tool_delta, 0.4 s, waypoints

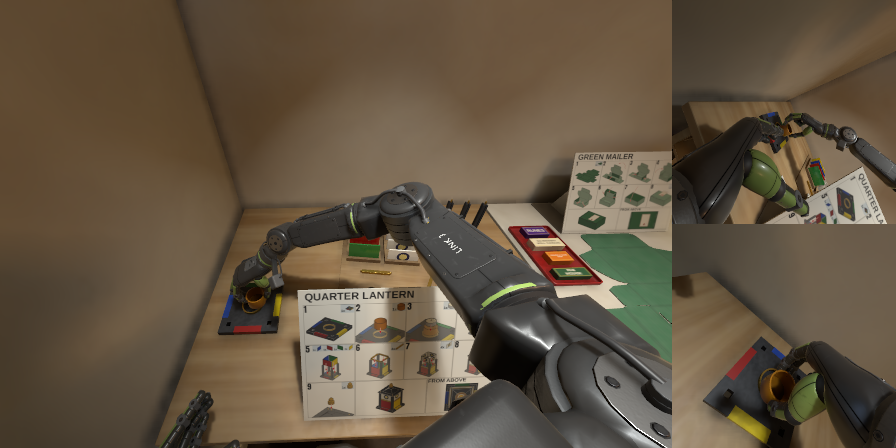R -223 609 389, -1 100 0, -99 -1 -13, 42, tips 16 17 125, 24 73 126, 7 74 125, -10 43 56, -22 41 51. L -202 528 96, 62 -8 78, 75 -26 -61, 96, tips 15 12 123, 21 -106 124, 4 -106 125, -13 -107 122, -28 -104 102. Base. Camera 679, 0 66 75, 100 0 0

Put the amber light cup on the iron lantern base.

R498516509495498500485t501516498i499493499m500492498r500500500l500500500 L500500500500500500500 B500500500
